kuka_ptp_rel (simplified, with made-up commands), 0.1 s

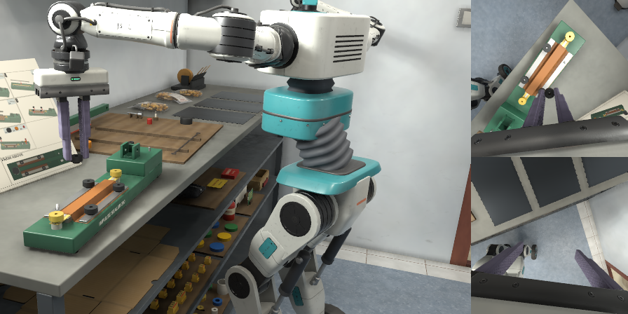R joints 106 81 -83 113 -78 110 -138, 360 -399 198, 0 0 -100, -13 -99 0, 128. L joints 76 120 -76 83 97 -93 127, 152 709 127, 1 -1 -100, 30 96 -1, 22. Torso joints 326. Base. Camera -666 1231 428, 59 -75 -30, -77 -63 5

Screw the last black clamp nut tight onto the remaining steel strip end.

L: PTP_REL {A1 -0.15, A2 -0.70, A3 -0.95, A4 -4.40, A5 0.17, A6 0.66, A7 0.49}
L: GRIP(0.3)
